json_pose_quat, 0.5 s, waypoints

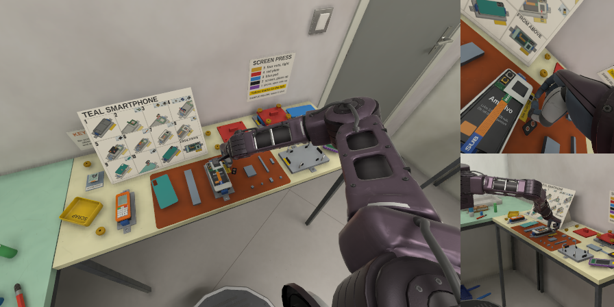R 555 -170 20, -2 3 -100, 100 0 -2, 3, tips 15 27 90, 15 47 93, 5 38 53, -9 36 47, -18 35 43. Base. Head -20 49. Camera 125 -29 585, 62 -23 -75, -34 -94 0
{"arm": {"position": [0.555, -0.170, 0.020], "rotation": [0.016, -0.708, -0.706, -0.003], "gripper": 0.003, "thumb": [0.015, 0.027, 0.090], "index": [0.015, 0.047, 0.093], "middle": [0.005, 0.038, 0.053], "ring": [-0.009, 0.036, 0.047], "little": [-0.018, 0.035, 0.043]}, "base": [0.000, 0.000, 0.000], "head": [-0.352, 0.849]}

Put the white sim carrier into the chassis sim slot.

{"arm": {"position": [0.554, -0.175, 0.020], "rotation": [0.016, -0.683, -0.731, -0.003], "gripper": 0.000, "thumb": [0.015, 0.032, 0.088], "index": [0.016, 0.041, 0.089], "little": [-0.018, 0.035, 0.042]}}
